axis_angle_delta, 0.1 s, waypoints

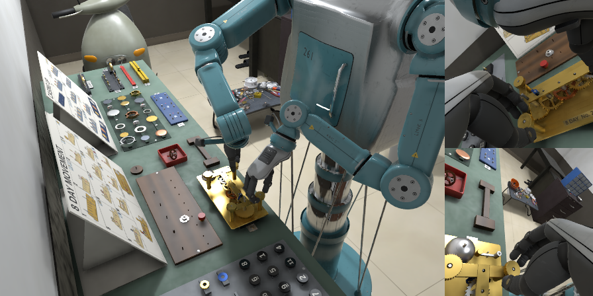R 331 -69 82, 0 0 -100, -56 -83 0, 24, tips 15 27 125, 23 67 125, 6 66 125. L 330 74 83, 0 0 -100, -96 -28 0, 25, tips 15 -27 124, 24 -67 125, 6 -67 126. Base. Camera 692 640 717, -34 -73 -59, -89 45 -4

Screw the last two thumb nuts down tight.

right position: -0.1 0.0 0.0; rotation: 0.80 -0.13 0.59 0.2; gripper: 1.8; thumb: 0.1 0.4 0.0; index: 0.0 -0.2 0.0; middle: 0.0 -0.3 0.0
left position: 0.0 0.0 0.0; rotation: 0.36 0.70 -0.62 0.1; gripper: 2.0; thumb: 0.0 -0.3 0.0; index: 0.0 0.2 0.0; middle: 0.0 0.3 0.0
base: -0.1 0.0 0.0
